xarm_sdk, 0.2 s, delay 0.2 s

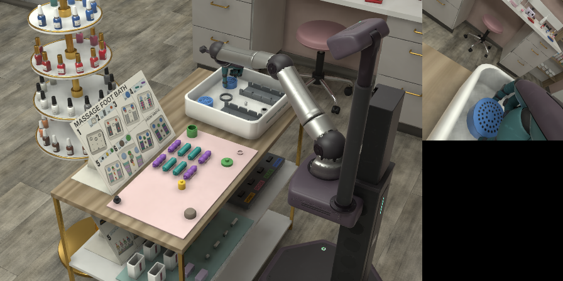R 664 -362 55, 0 -1 -100, -11 -99 1, 40, tips 13 10 124, 16 86 126, 7 45 63, -10 43 56, -22 42 51. Base. Camera -449 1700 1474, 41 -69 -60, -86 -51 0
arm.set_servo_cartesian([664.2, -361.7, 55.1, 179.7, 0.0, -6.1])
arm.set_gripper_position(354)
arm.move_thumb(13.4, 10.3, 124.2)
arm.move_index(15.8, 85.7, 125.6)
arm.move_middle(6.5, 44.9, 62.7)
arm.move_ring(-10.2, 42.5, 55.8)
arm.move_little(-21.9, 41.7, 51.2)
base.move(0.0, 0.0, 0.0)

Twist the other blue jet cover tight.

arm.set_servo_cartesian([663.9, -362.8, 55.5, 180.0, -0.1, -10.2])
arm.set_gripper_position(221)
arm.move_thumb(22.4, 29.4, 122.2)
arm.move_index(14.7, 72.9, 124.9)
arm.move_middle(6.5, 44.9, 62.6)
arm.move_ring(-10.3, 42.8, 55.4)
arm.move_little(-21.3, 41.3, 51.6)
base.move(0.1, 0.0, 0.0)
